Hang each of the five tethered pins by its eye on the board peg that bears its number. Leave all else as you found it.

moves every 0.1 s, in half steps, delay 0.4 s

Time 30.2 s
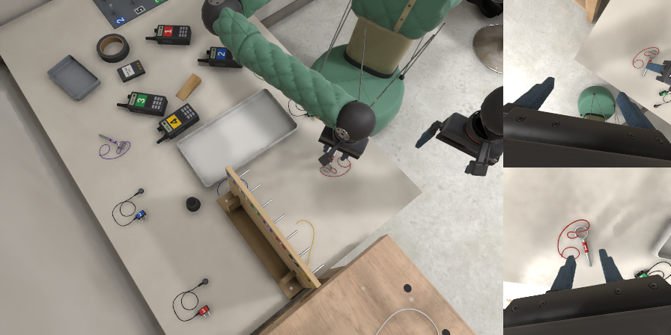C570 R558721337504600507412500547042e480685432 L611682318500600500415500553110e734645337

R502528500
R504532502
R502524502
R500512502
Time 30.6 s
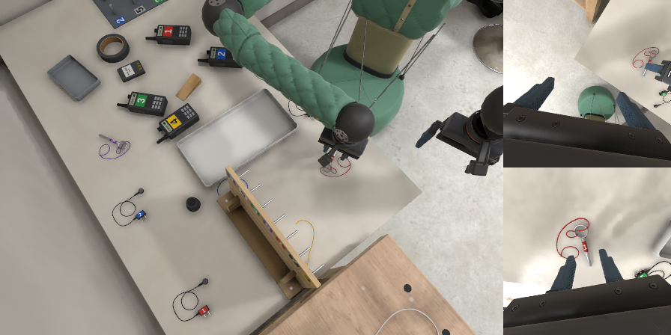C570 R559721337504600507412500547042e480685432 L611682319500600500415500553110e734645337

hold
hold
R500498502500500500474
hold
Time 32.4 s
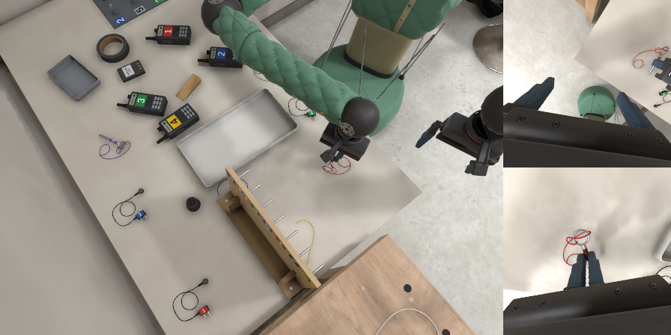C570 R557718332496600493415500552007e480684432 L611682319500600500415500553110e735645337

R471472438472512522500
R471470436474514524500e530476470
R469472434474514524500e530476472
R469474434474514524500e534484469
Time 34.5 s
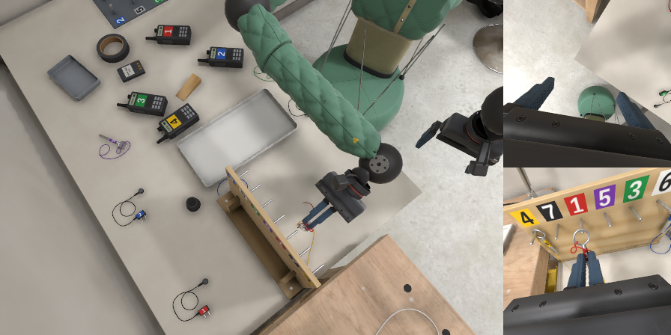C570 R532698282433555450440500580007e498663416 L611682318500600500415500553110e734646337

R486496496494502508500
R474498488488504516500
R470502484486502518500e514508488
R474502484488500518500
R476502488488500516500
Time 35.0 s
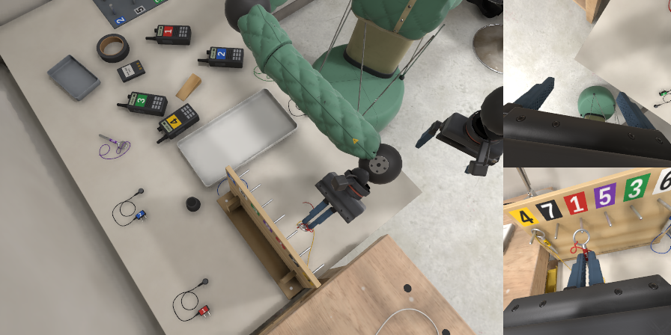C570 R532698282433554449440500580007e499663415 L611682319500600500415500553110e734646337

R478504490490500512500
R480506490494500508500
R486508494498500504519
R494504498
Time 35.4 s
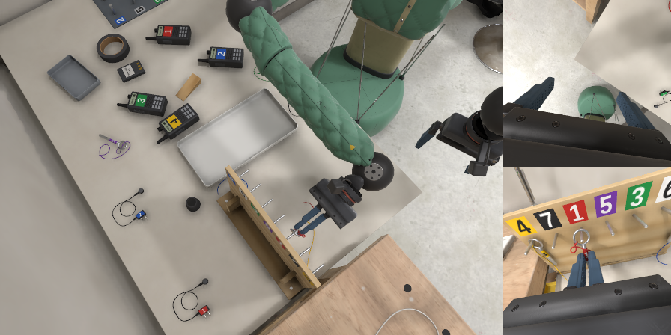C570 R526699278426541446441500581007e499663415 L611682318500600500415500553110e734646337

hold
hold
hold
hold
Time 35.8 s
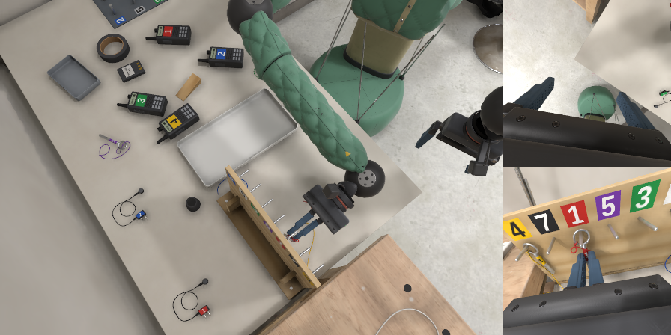C570 R522701275424534445441500581007e500665414 L611682319500600500415500553110e734646337

hold
hold
R498496504
hold
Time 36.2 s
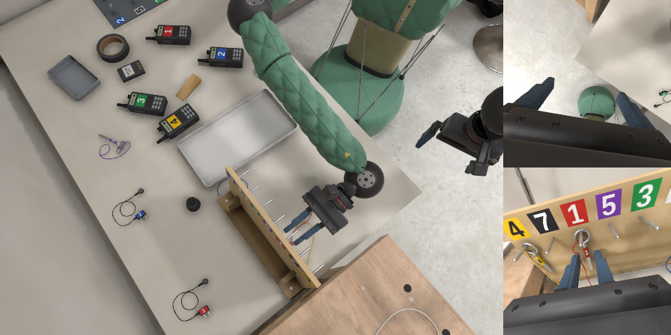C570 R522702275424534445441500581026e500665414 L611682319500600500415500553110e734646337

hold
hold
hold
R514494522502490496504e490502506
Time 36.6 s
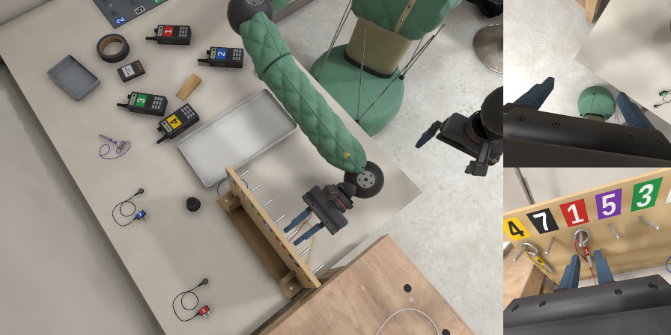C570 R522702275424534445441500581026e500665414 L611682319500600500415500553110e734646337

R523494542506480490508e466496525
R507494556510474488500
R485498564512470486504
R467502563514470486500e423504575
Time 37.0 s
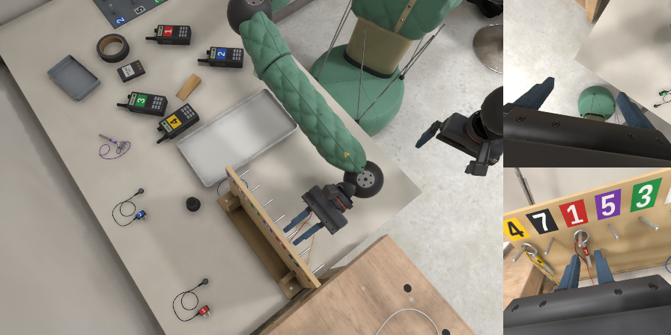C570 R522702275424534445441500581026e500665414 L611682319500600500415500553110e734646337

R457504563516468486504e425500581
R449504565516468488500e425504589
R445504567516468488500e429508593
R443506567518468488500e439504589
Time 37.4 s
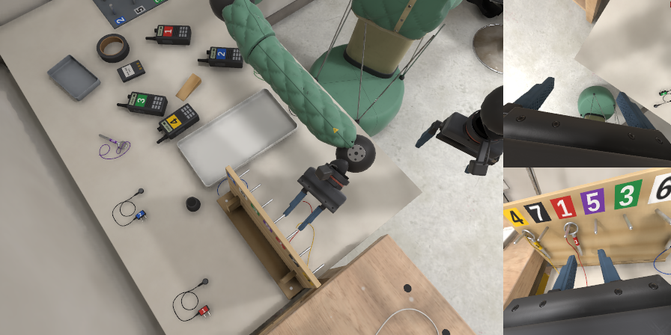C570 R523701286438544435427500569038e486663426 L611682319500600500415500553110e734645337

R439504567518468490500e447504585
R437504567520466492500e453502583
R437504565520466492500e459500581
R437504561518468494500e469500568
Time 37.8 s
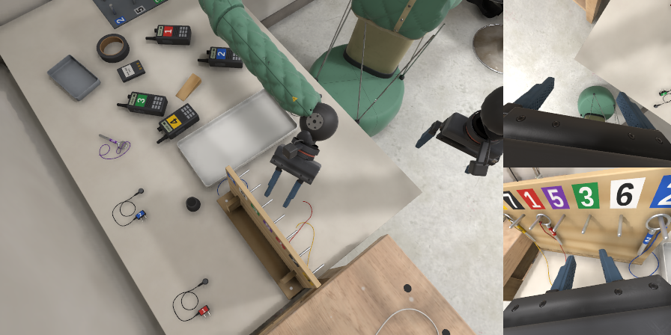C570 R513703300459557428413500550042e469662447 L611682319500600500415500553110e735646337

R433504559520468496500e473504564
R429504557520468496500e479506552
R429506551520468496500
R423504547520468498500
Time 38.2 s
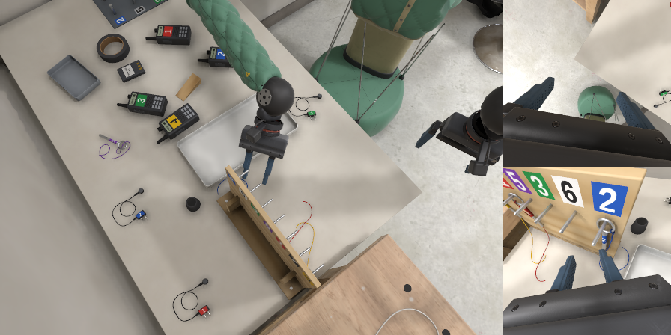C570 R500705314480569430404500527042e457661467 L611682319500600500415500553110e735646337

R423504543520468500500
R419504541522468502500e498510504
R419502535520468504500e500510496
R418500531518468506500e502512486
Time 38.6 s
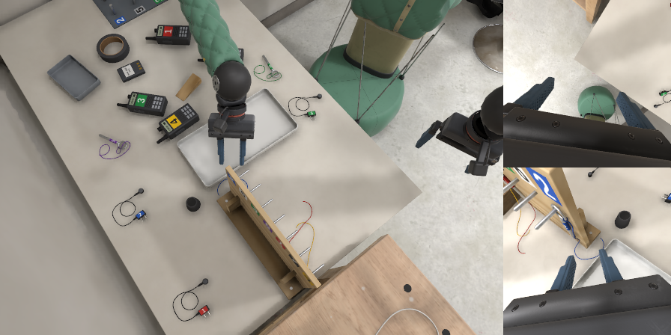C570 R484706326498579439400500503042e452661482 L611682319500600500415500553110e735646337

R416504529520470506500e506510476
R414504527520470508500e511506464
R410502525520468508500e515500458
R412502525518468510500
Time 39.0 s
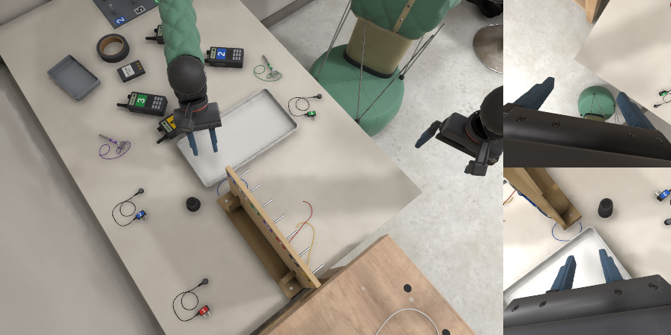C570 R464708335512588454403500475042e450663487 L611682319500600500415500553110e735645337

R412500527516468512500
R410500527516470512500
R408500525516470514500e521496442
R408502525516468516500e523494438
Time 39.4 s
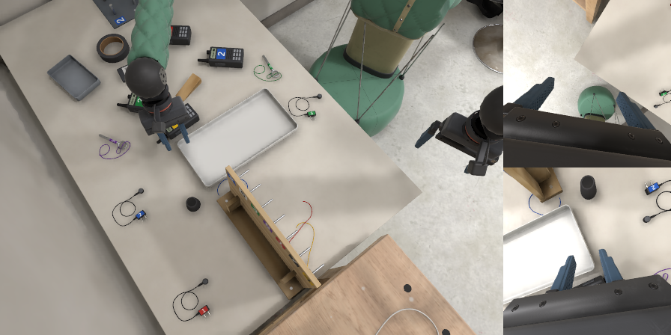C570 R447709340516594469410500455042e451663483 L611682319500600500415500553110e735646337

R410502523516468516500e527498436
R412508523514468518500e527502438
R414512523512468518500
R418518523512470520500
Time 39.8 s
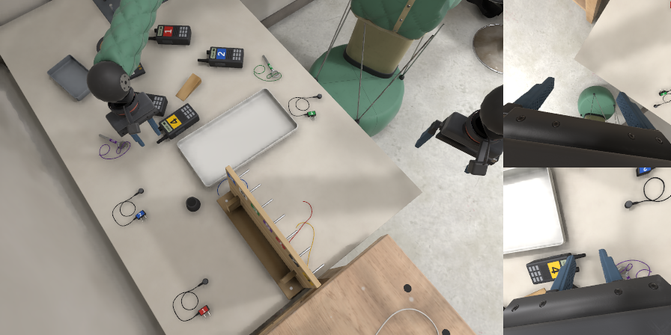C570 R427710345514598485424500435042e454662476 L611682319500600500415500553110e735646337

R430526517510470520500
R452536513508474516500
R476538508506482512500
R492524502
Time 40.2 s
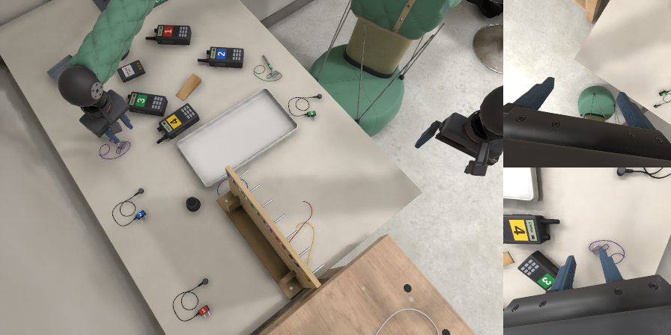C570 R407712350505600497442500419042e457661468 L611682319500600500415500553110e735646337

R498506502500498504500
R502496502
R502496502500500502500
R502500500500500502484
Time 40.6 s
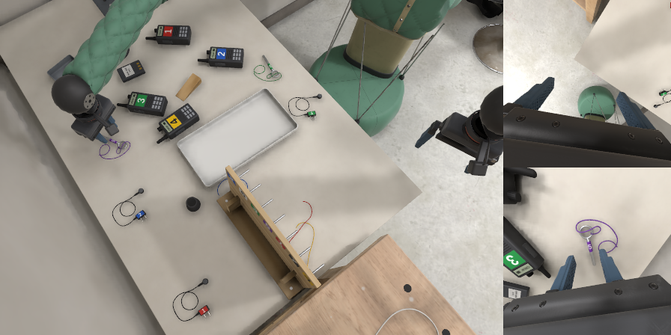C570 R396720352494600503458500409042e458664464 L611682319500600500415500553110e735646337

R500512498
R496526498500502500500e519518460
R496530498e519520460
R498522500500502502500
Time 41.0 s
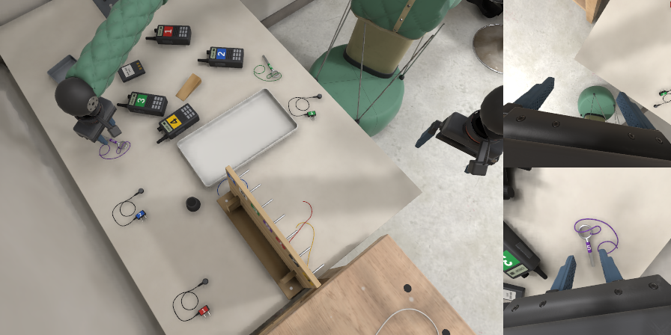C570 R396721352492600503459500409042e458664464 L611682319500600500415500553110e735646337

R502512504
hold
R500496504
R500496502500500500474
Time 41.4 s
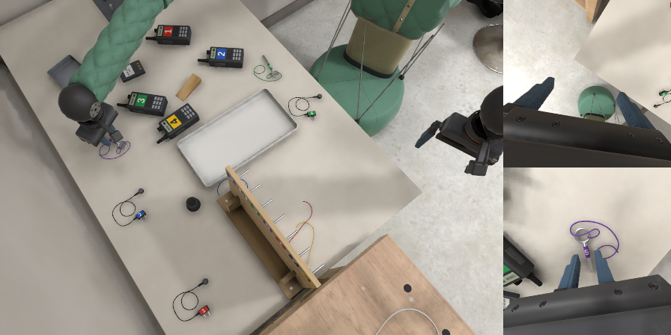C570 R395727351492600503458500409026e459666462 L611682319500600500415500553110e735646337

hold
hold
hold
hold
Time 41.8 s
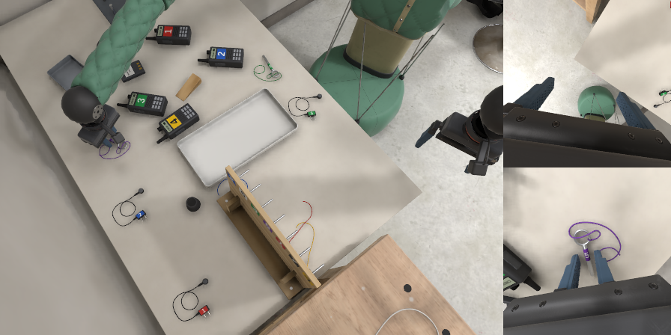C570 R395728352491600503458500409026e459666462 L611682319500600500415500553110e735646337

hold
hold
hold
R504468502498506498500
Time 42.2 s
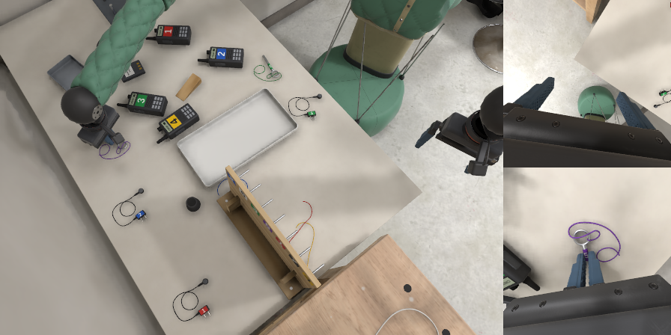C570 R395728351492600504458500409007e459666462 L611682319500600500415500553110e735646337

R506436502496514494500
R516410502494522490500
R530400502492528486500
R548406503492532486500e506470496
R560418501490534486500e500472512
R574434499488534486500e492486524
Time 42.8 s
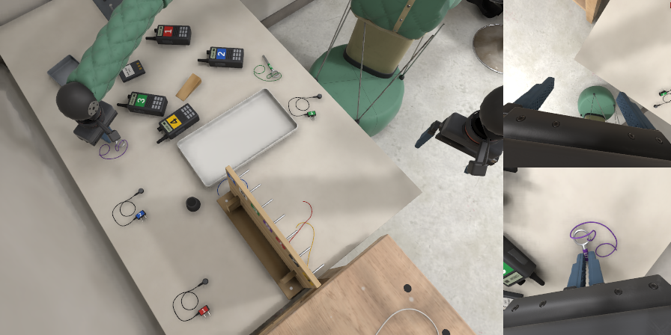C570 R395722351494600503454499411007e459664463 L611682319500600500415500553110e735646337

R584448501486534486500e485494536
R594464501486532486500
R600472500486532488500
R608480500484534488500
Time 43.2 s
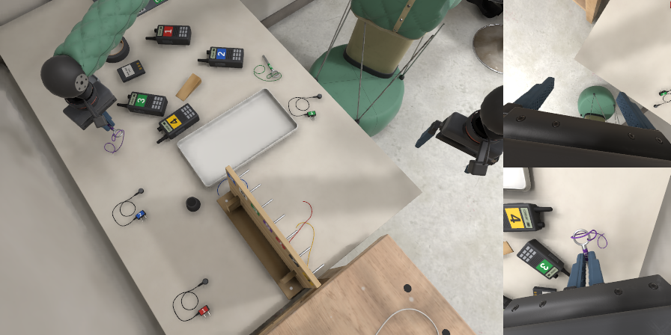C570 R404703351503600496434499425007e458656468 L611682319500600500415500553110e735646337

R608482500484534490500e487506538
R608482500484534490500e489502534
R608482498484534492500e494500528
R608484496482534494500e496500520
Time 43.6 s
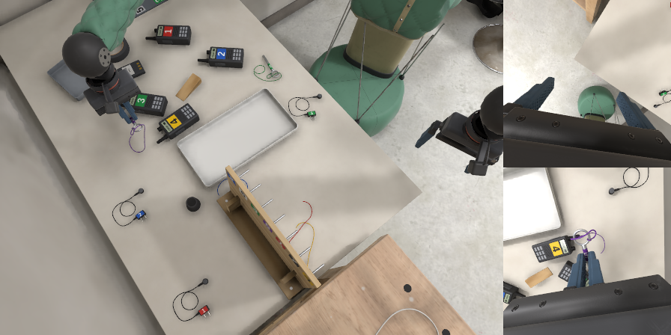C570 R424694351509598484417499444007e453654482 L611682319500600500415500553110e735646337

R602486492482532494500e498500508
R598488482482532494500e500500496
R596494475482532496500e504496482
R591498467482532500500e508492468
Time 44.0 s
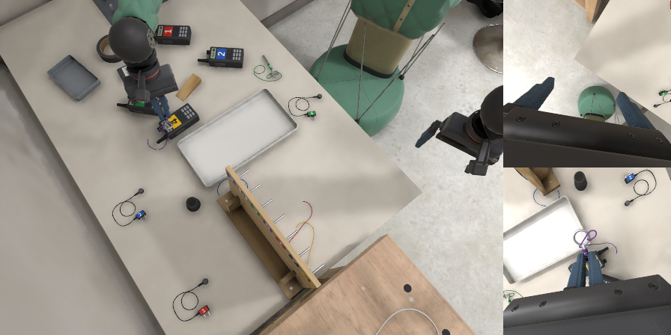C570 R450690350509594468404499471007e449653495 L611682319500600500415500553110e735646337

R589496461482534500500e511492460
R585500453482534500500e515492444
R579506447482532502500e521492430
R577508439482532504500e527492416
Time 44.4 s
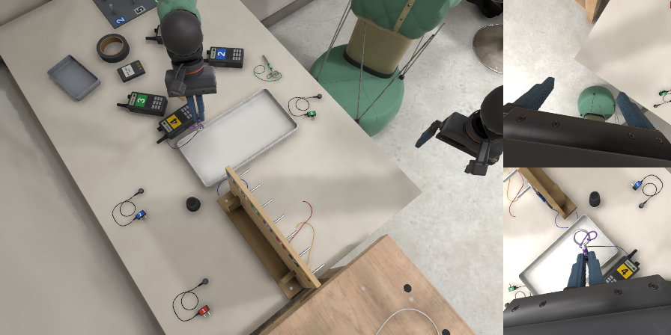C570 R471688346501589454400500496007e450651495 L611682319500600500415500553110e735646337

R573510435482534506500e533496405
R571510433482534506500e540496399
R571510431482534508500e548498393
R569510431484534508500e558500385
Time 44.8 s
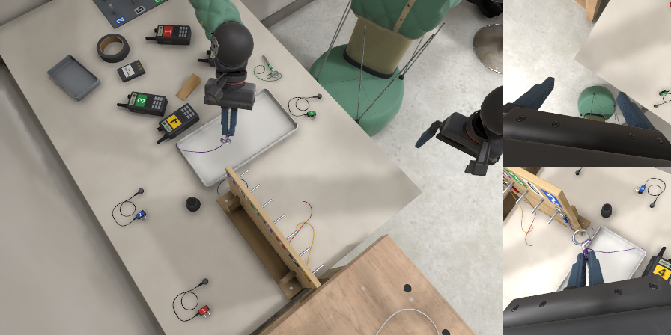C570 R487689336489583445402500519007e453648486 L611682319500600500415500553110e735646337

R569512433484534510500e566504381
R565510435484534510500e572508383
R567510433486534512500e584508379
R559510435486534512500e592512381
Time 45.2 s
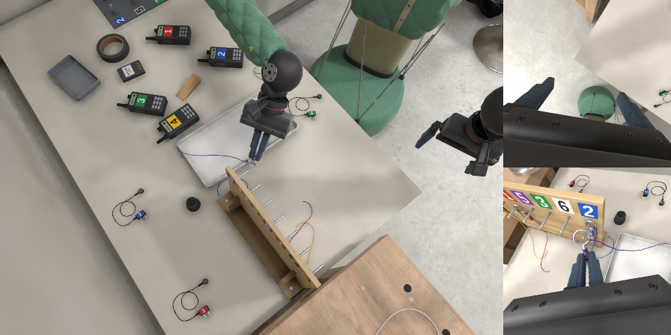C570 R505693318468573440411500547007e464646460 L611682319500600500415500553110e735646337

R549510437488532512500e592516393
R527508446490526512500e579520413
R507504462492520510500e559520439
R494500482496512504500
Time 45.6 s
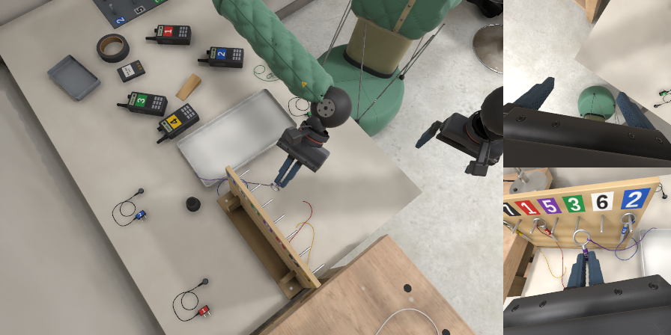C570 R518695304450565442424500565007e476645441 L611682318500600500415500553110e735646337

hold
hold
hold
hold
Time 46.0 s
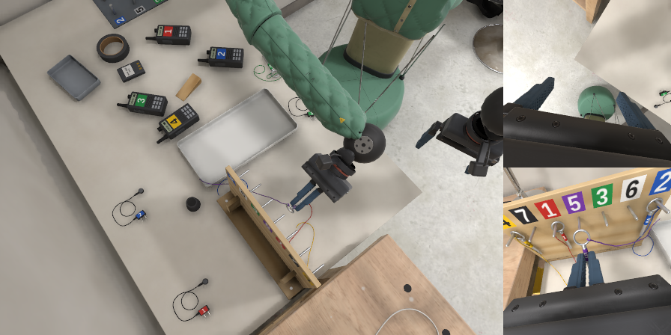C570 R525698292434555449439500579007e492647425 L611682318500600500415500553110e734646337

hold
hold
R500496502
hold
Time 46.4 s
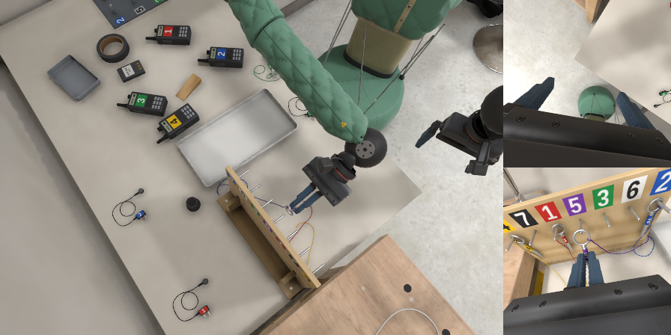C570 R525698291433555450441500580007e493647424 L611682319500600500415500553110e734646337

hold
R488500494494500508500
R474502486488500516500
R472504482488500518500
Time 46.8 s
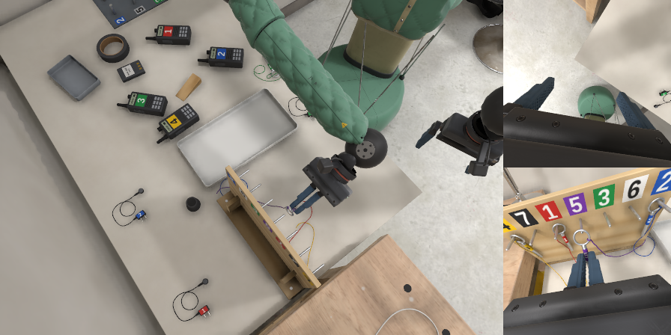C570 R525698291433555450441500580007e493647423 L611682318500600500415500553110e734646337

R474504484488500516500
R476504486488498514500e510516486
R476504488490498514500e512516484
R482504492494500508500e512514486
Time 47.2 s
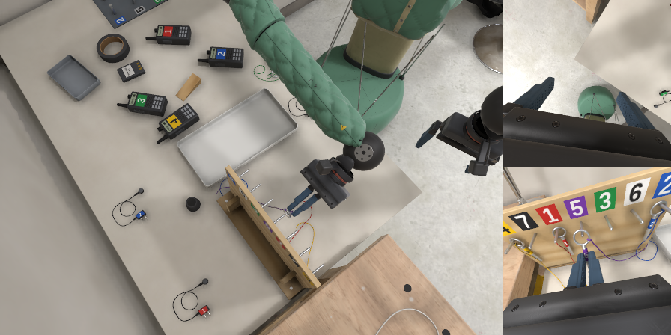C570 R522699289430549448441500580007e493648423 L611682319500600500415500553110e734646337

R486510494498500504519e510522486
Re508520488
R498500502
hold
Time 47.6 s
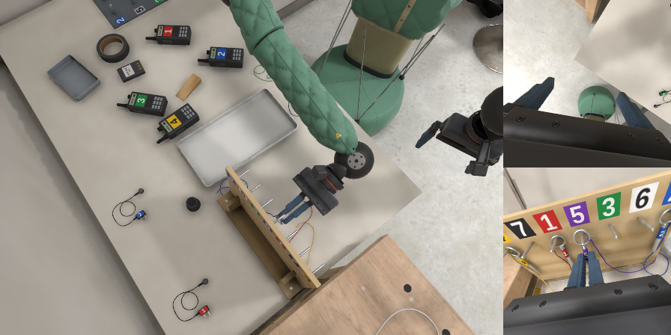C570 R517700285425536444440500580007e494649421 L611682319500600500415500553110e734645337

hold
hold
hold
hold
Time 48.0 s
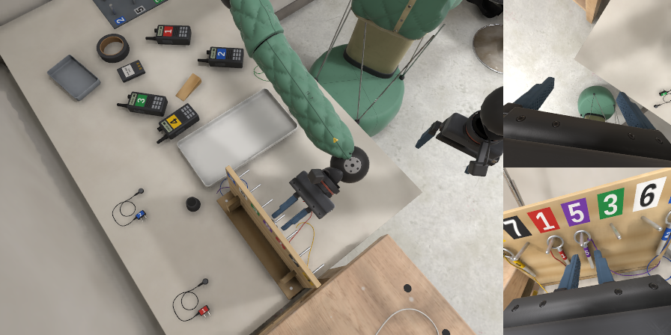C570 R515702284425535444440499580026e494650421 L611682319500600500415500553110e734646337

hold
hold
hold
hold
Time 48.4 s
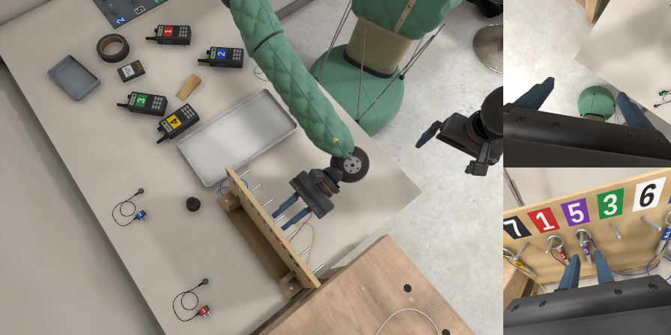C570 R515702284425535444440499580026e494650421 L611682319500600500415500553110e734646337

hold
hold
hold
hold
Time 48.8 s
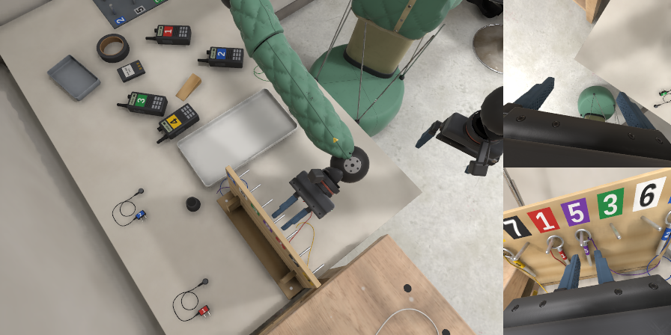C570 R515702284425535444440499580026e494650421 L611682319500600500415500553110e734646337

R502496506500500498504
R518496524502494494500
R533496545506486490508e476498522
R533496567512480486500e457492541
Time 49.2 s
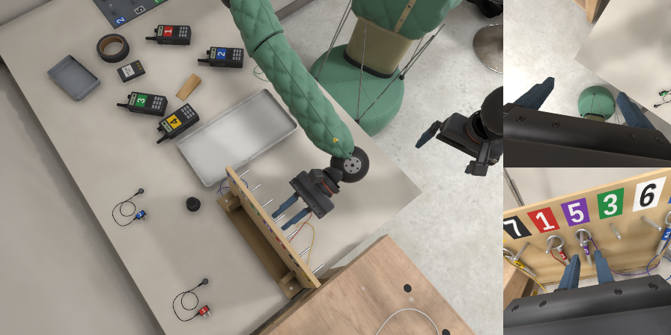C570 R515702284425535444440499580026e494650421 L611682319500600500415500553110e734646337

R525498584516474482504e439490563
R513504594518472482500e433496573
R507506596520472482504e433500579
R503508596522472482500e437502581
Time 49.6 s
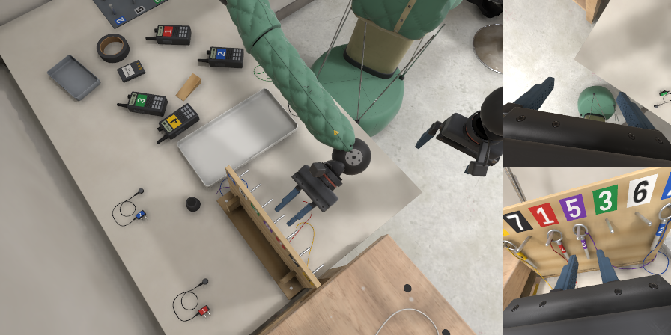C570 R519702289429539441436500577034e491649425 L611682318500600500415500553110e734645337

R499506596522472484500e441502583
R495506596522472486500e445500585
R494506598524472486500
R494508600524472486500
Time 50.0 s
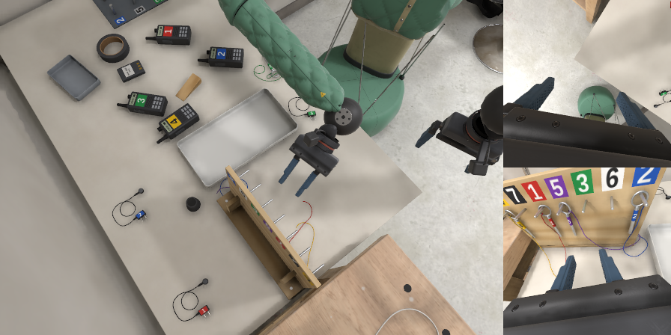C570 R523703311450557435420500560042e472645447 L611682319500600500415500553110e734646337

R494508602524472488500e461504581
R494506602526472490500e467498579
R494506602528470492500e471502576
R492508600526472492500e475508572
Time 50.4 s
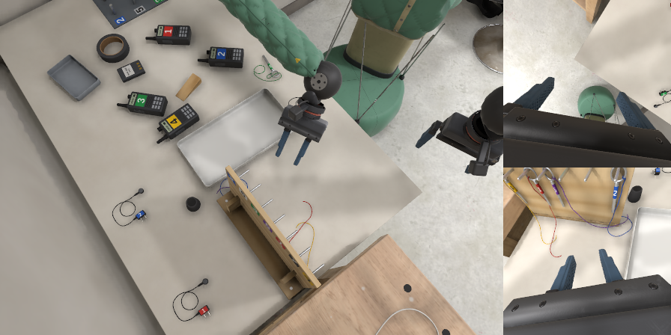C570 R522705331471572438409500542042e461645467 L611682319500600500415500553110e735646337

R492506602526472494500
R492506606528472496500
R492504604528472496500
R490504604528472498500e487506558
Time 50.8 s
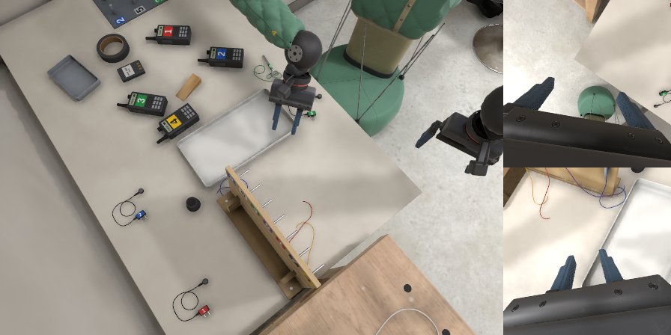C570 R521707353488585448402499522042e454644486 L611682319500600500415500553110e735646337

R490506606528472500500e489502556
R490506602528472502500e491506548
R488506604528472502500e493508546
R488508598526472504500e495508540
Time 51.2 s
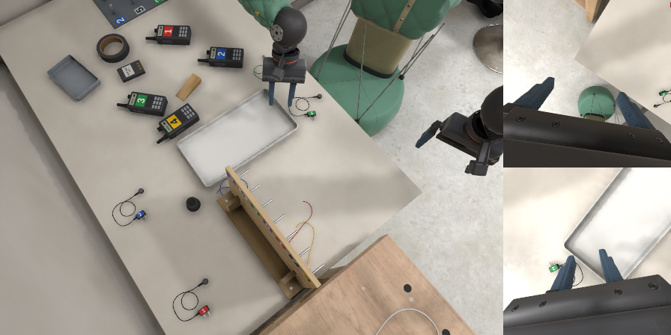C570 R520709376500593464400500501042e450645502 L611682319500600500415500553110e735646337

R489514596526472506500e495508536
R489524590528472508500e496510524
R489530580526472508500e498510512
R493538556522478508500
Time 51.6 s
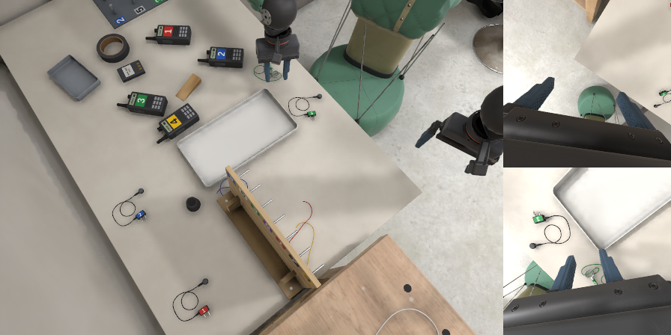C570 R518711395503598481402500482042e448646512 L611682319500600500415500553110e735646337

R496540530516484506500
R498524512
R500506504
hold
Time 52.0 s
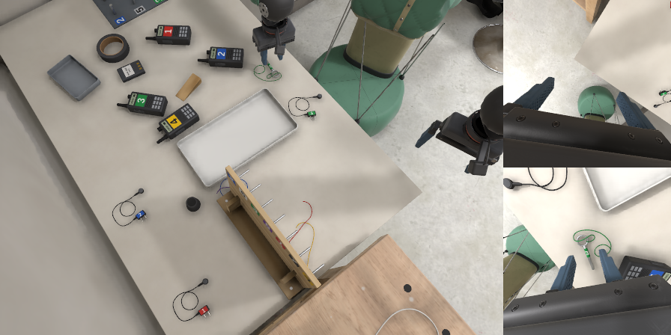C570 R515716414500600500408500462042e448647520 L611682319500600500415500553110e735646337

hold
R500496502
hold
hold
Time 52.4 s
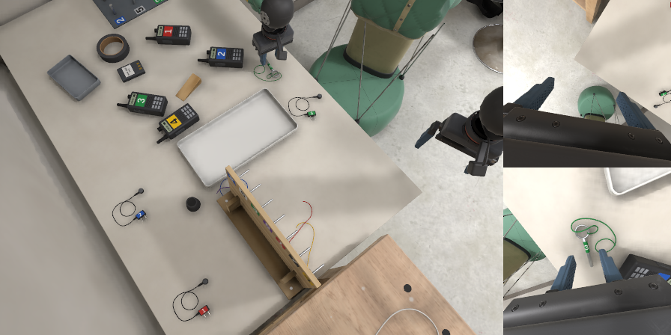C570 R515722418497600507410500455042e447649519 L611682319500600500415500553110e734646337

R502498500
hold
hold
hold
R500512502500500502484
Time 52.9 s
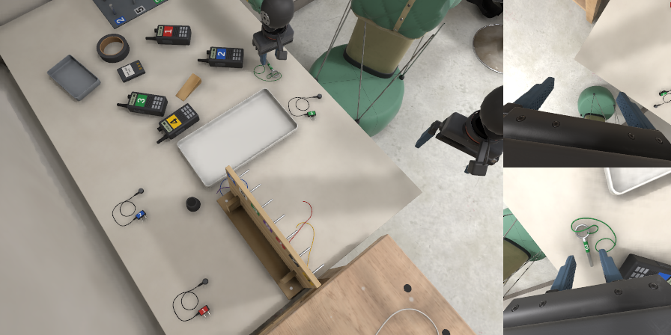C570 R515722418497600507410500455042e447649519 L611682319500600500415500553110e734646337

R500526502
R500530502
R500524502
R500512502
hold
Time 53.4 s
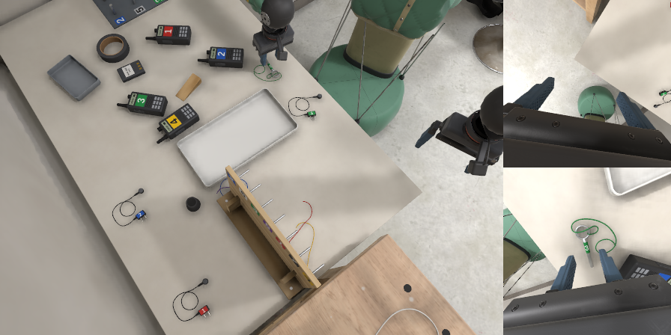C570 R515724418496600507410500456034e447650517 L611682319500600500415500553110e735646337

hold
R502498502502500500474
hold
hold
